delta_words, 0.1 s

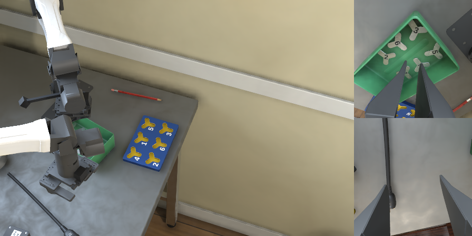R -285 1334 820, -2 100 -2, 50 3 86, 75. L -301 1345 1028, 4 100 -3, -3 3 100, 19. Camera 2262, 2 79 62, 100 -3 0

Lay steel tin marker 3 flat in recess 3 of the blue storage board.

L left 4 down 26 near 4 tipaway 0
